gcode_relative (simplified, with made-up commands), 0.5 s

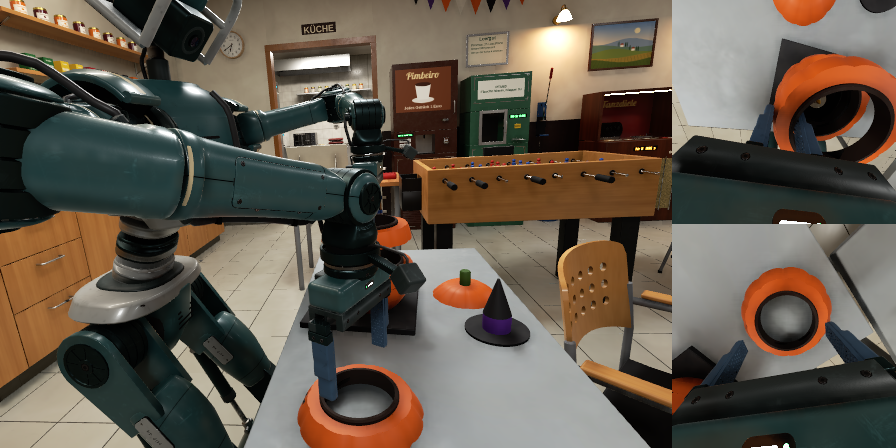R 381 -285 71, 0 1 -100, -50 -87 -1, 110. L 403 72 168, 0 0 -100, -14 -99 -1, 28. Base. Camera 410 -699 350, -10 97 -24, 99 9 -6

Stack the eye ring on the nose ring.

T2 G91 G1 X0.8 Y-0.9 Z-41.3 A0.2 B0.0 C0.5 S17.2
